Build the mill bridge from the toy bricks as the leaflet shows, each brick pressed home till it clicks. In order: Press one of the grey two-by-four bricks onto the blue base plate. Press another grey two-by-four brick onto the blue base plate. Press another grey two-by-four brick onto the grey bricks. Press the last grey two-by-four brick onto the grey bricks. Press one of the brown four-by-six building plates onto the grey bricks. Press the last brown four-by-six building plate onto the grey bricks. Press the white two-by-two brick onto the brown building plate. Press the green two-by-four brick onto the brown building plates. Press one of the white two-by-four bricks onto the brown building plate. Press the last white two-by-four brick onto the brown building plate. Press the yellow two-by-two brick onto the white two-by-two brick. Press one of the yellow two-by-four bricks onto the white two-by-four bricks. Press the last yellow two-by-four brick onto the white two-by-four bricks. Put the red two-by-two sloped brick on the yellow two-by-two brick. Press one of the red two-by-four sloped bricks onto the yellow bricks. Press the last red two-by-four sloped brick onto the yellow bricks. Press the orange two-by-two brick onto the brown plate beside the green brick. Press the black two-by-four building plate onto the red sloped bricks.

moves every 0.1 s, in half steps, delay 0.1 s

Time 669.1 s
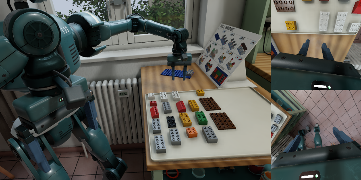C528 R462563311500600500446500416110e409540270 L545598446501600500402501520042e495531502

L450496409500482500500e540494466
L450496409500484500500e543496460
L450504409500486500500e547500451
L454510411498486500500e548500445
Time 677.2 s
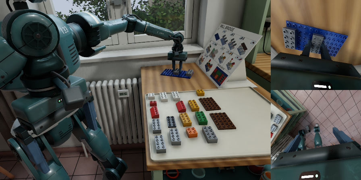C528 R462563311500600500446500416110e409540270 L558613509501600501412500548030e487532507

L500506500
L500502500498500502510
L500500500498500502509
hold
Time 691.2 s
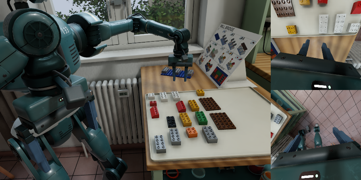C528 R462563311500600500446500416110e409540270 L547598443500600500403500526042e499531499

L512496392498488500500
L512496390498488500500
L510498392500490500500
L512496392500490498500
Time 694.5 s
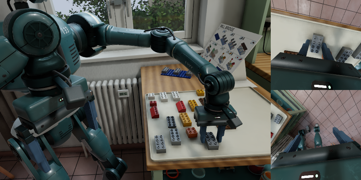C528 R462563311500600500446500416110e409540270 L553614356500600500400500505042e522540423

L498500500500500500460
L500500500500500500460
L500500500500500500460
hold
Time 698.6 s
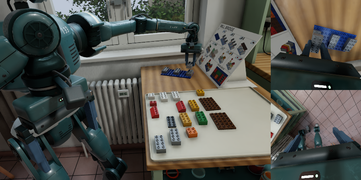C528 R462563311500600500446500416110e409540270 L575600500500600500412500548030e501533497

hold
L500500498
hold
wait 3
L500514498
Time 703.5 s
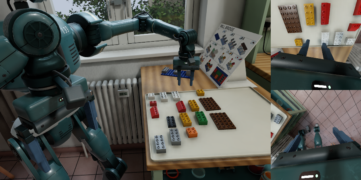C528 R462563311500600500446500416110e409540270 L549597428500600500403500526042e507530490

Re500498500 L465498403500490500500e540494442
L465498403498490500500e539492433
L467498405498488500500
L465500405500490502500
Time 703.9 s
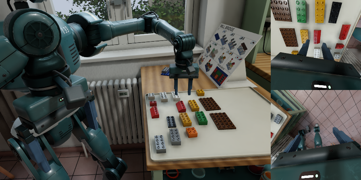C528 R462563311500600500446500416110e409540270 L540596404500600500401500517042e518529473

L465500405500490502500
L465500403500490500500
L465502403498490498500
L467506405498492500500e516502413
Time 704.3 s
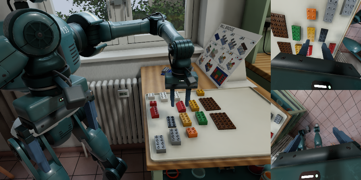C528 R462563311500600500446500416110e409540270 L532596383500600500400500509042e524530454

L468512412500494500500e510502413
L475522431e504510428
L485530455e501512458
L493528479498500500500
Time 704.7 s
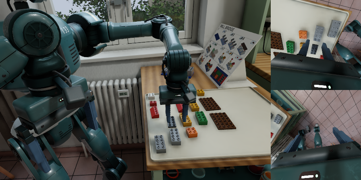C528 R462563311500600500446500416110e409540270 L525599367500600501400500505042e525531441

L497518493
L500508500
L500504500
hold
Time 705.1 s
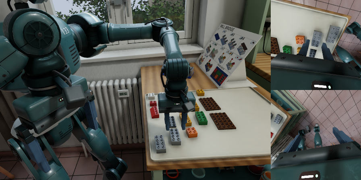C528 R462563311500600500446500416110e409540270 L524604364500600500400500505042e525533438

hold
hold
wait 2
L500516500
L498530500
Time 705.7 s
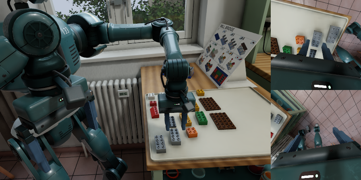C528 R462563311500600500446500416110e409540270 L524604364500600500400500505042e525533438

L498538500
L500536500
L500528500
L500516500
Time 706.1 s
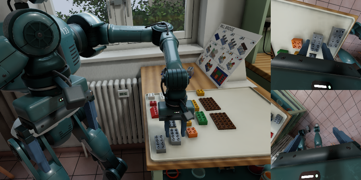C528 R462563311500600500446500416110e409540270 L524612364500600500400500505042e525537437

hold
L498502500
L500500500500500500460
L500500500500500500460
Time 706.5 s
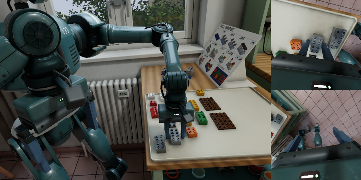C528 R462563311500600500446500416110e409540270 L524613364500600500400500505042e525538436

L500500500500500500463
hold
hold
hold
L500484500
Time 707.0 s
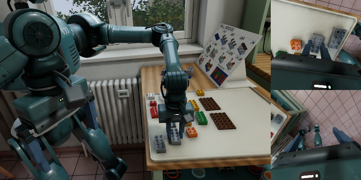C528 R462563311500600500446500416110e409540270 L524613364500600500400500505030e525538436

L500464502
L502446512
L506440527
L513448557500502500500
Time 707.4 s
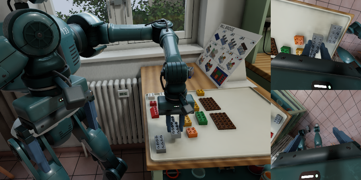C528 R462563311500600500446500416110e409540270 L525603367500600500400500505030e525533441

L518464586500506500500
L522478601500508500500
L522488603502508502500
L524494603502510502500e473494593
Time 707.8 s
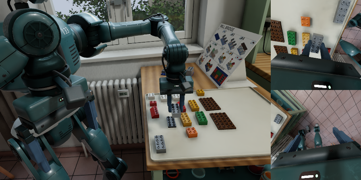C528 R462563311500600500446500416110e409540270 L529597385501600499400501509030e523530456

L524496603500512500500e465494590
L522498603500510500500e459498587
L521498605502510500500e454502582
L523496605502510500500e449500579
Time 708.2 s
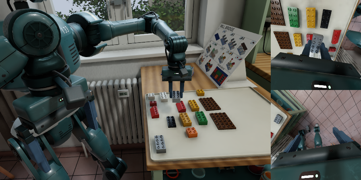C528 R462563311500600500446500416110e409540270 L535596411500600500402500518030e513530482

L524496603500510500500
L524496603500510500500
L524498603502510500500
L522498603502512500500
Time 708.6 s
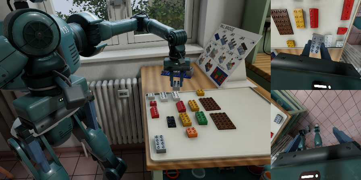C528 R462563311500600500446500416110e409540270 L540595431500600499403500525030e504530494

L521496605500512500500
L524496603500510500500
L524496603500510500500
L524498603502510500500
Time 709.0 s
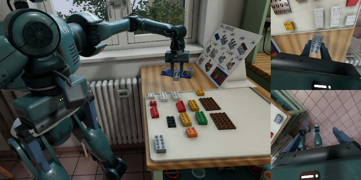C528 R462563311500600500446500416110e409540270 L545595454500600499406500533030e492531504

L524498603502510500500
L524496603500512500500e469506515
L524496603500512500500e474508512
L522496603500510500500e483504507
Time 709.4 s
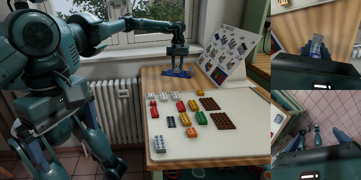C528 R462563311500600500446500416110e409540270 L551594477500600499409500541030e484531509

L522498603502510500500e489502502
L524504603502508498500
L524510599500506498500
L518522578
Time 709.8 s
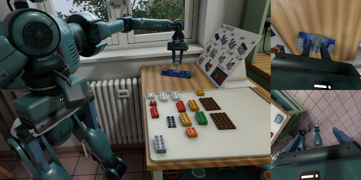C528 R462563311500600500446500416110e409540270 L556594500500600500412500547030e481532510

L512530551502502500500
L506526523
L503518507
L500510500
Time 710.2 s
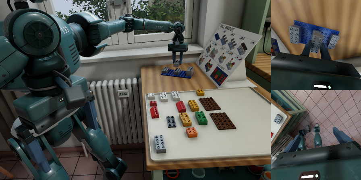C528 R462563311500600500446500416110e409540270 L558599510500600500412500548030e484532509

L500506498
L500504498
hold
hold
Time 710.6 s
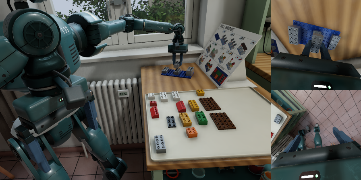C528 R462563311500600500446500416110e409540270 L558601509500600500412500548030e484532509

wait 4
L500514500
L502526500
L502528502
L500522502
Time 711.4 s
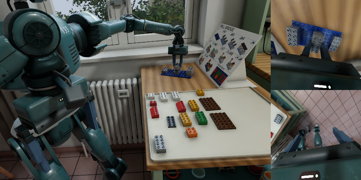C528 R462563311500600500446500416110e409540270 L558604509500600500412500548030e485532509

L500516500
L500514500
L500522500
L500534500
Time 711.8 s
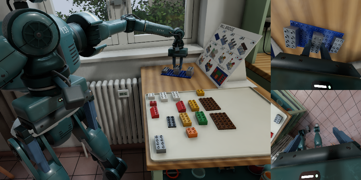C528 R462563311500600500446500416110e409540270 L558607509500600500412500548030e486532508

L500538500498500502500
L500538500
L500540500500500500500
L500538500502500500500
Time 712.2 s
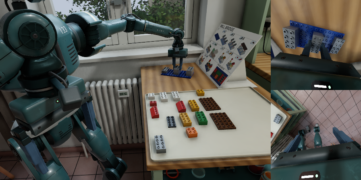C528 R461563310500600501446501416110e409540270 L558608509501600500412501548031e487532508

L500528500
L500516500
L500514500498502502500
hold
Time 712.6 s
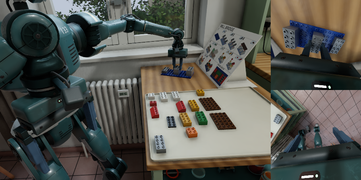C528 R462563311500600500446500416110e409540270 L558608509501600501412501548030e486532508

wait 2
L500508500
L500502500498500502510
L500500500498500502509
hold
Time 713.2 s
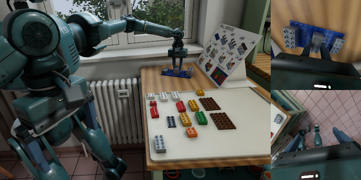C528 R462563311500600500446500416110e409540270 L558608509501600500412501548034e485532508

L500500498500502502500
L500498500
L500484500500500500500
L499468496
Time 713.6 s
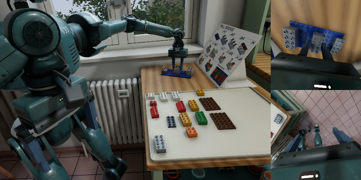C528 R462563311500600500446500416110e409540270 L558608509500600500412500548039e486532508

L493460483
L488460464e481504507
L480468434500498500500e480508509
L474480413500494500500
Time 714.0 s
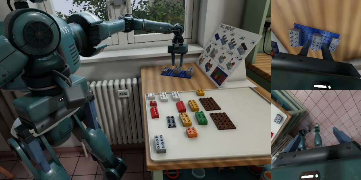C528 R462563311500600500446500416110e409540270 L557600505501600500412500548039e483532510

L469490402500492502500
L468496399500490502500
L470500400500490500500
L470500400500488500500
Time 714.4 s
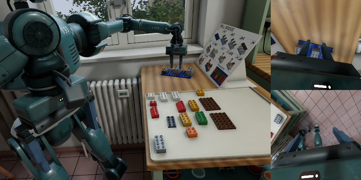C528 R462563311500600500446500416110e409540270 L550597485500600500410500543039e480532511

L470500400498488502500
L470500400498490502500
L470500400500490500500
L470498400500488500500
